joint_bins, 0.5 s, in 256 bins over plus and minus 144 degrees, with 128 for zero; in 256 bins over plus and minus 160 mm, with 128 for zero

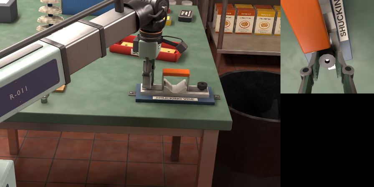R joints 38 98 107 107 0 -98 -116, 573 -414 48, 0 0 -100, -98 21 0, 27. Torso joints 554. Base. Camera -663 -397 653, 89 0 -46, 2 -100 4

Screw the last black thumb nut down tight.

128 128 128 128 128 128 185 1 128 128 128 128
